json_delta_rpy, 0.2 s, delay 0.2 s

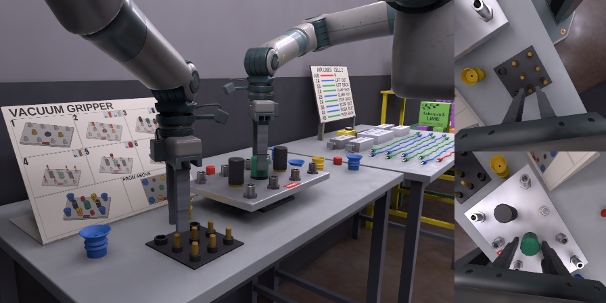R 469 32 103, 0 0 -100, 73 -68 0, 62. L 394 372 63, 0 0 -100, -93 37 0, 30. Base. Camera -118 797 340, 66 -72 -21, -74 -68 0

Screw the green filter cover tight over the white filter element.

{"right": {"grip": 0.39}}
